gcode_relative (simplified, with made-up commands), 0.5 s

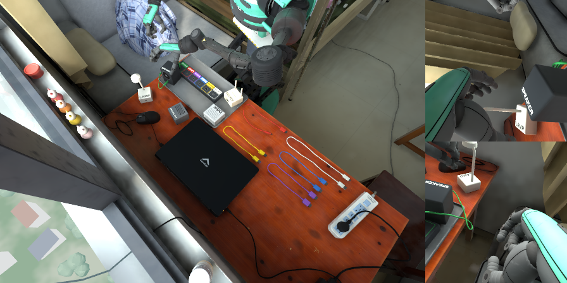R 459 -221 112, -9 36 -93, 97 25 0, 14, tips 17 26 106, 17 68 107, 7 43 74, -10 41 66, -21 39 59. L 529 -2 142, 64 7 -77, -38 90 -23, 80, tips 15 1 125, 21 -95 126, 4 -95 125, -12 -96 122, -27 -93 108. Base. Camera 670 735 878, -18 -37 -91, -87 50 -3

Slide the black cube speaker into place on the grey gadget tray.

T1 G91 G1 X0.0 Y0.0 Z0.0 A0.0 B0.0 C0.0 S14.2
T2 G91 G1 X-22.2 Y-16.9 Z0.0 A-2.0 B19.6 C1.9 S81.4
